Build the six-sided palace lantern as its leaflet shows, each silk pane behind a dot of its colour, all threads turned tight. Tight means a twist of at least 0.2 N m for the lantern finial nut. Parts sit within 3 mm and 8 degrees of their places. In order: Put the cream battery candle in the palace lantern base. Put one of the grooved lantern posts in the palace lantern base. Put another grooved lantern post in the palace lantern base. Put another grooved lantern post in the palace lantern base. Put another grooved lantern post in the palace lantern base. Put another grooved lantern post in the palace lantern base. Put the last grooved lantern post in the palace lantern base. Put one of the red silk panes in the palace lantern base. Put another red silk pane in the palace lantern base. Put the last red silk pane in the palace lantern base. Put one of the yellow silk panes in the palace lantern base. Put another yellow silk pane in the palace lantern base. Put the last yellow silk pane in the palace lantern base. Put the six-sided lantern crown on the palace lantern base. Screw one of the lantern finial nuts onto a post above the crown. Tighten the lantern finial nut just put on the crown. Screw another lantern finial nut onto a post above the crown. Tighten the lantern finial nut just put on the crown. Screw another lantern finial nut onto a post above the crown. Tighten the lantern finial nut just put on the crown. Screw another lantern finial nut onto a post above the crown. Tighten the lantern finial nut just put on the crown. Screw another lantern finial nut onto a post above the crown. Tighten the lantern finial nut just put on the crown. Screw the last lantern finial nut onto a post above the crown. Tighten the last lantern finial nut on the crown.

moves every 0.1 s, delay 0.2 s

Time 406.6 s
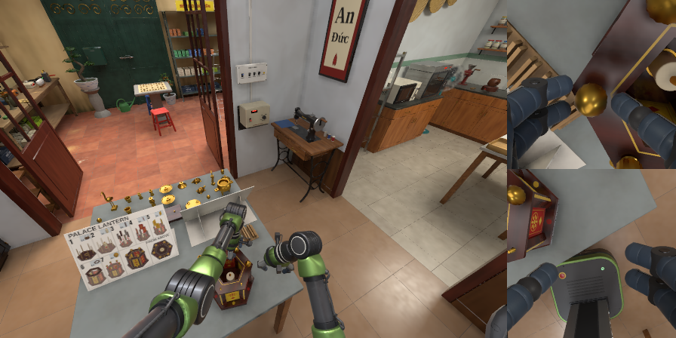C539 R520687337500599517600500502053t500464645i512535646m488534646e553664249 L480715371502598518488518402031t500524645i512477646m488476647e460637296 E494538

L501499500499428499500
L500499500499427498500
L500498500499427498500
L499499500499427497500
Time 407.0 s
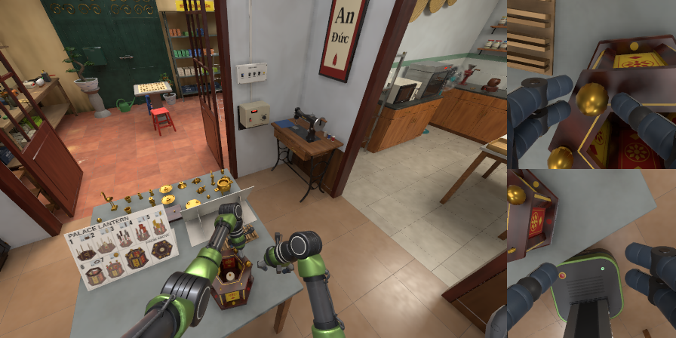C539 R520687337500599517600500502053t500464645i512535646m488534646e553664249 L480715372488598514558518421031t500524645i512477646m488476647e458639295 E494538

L499498501500428497500
L499499500501441497500
L500499499501464498500
hold
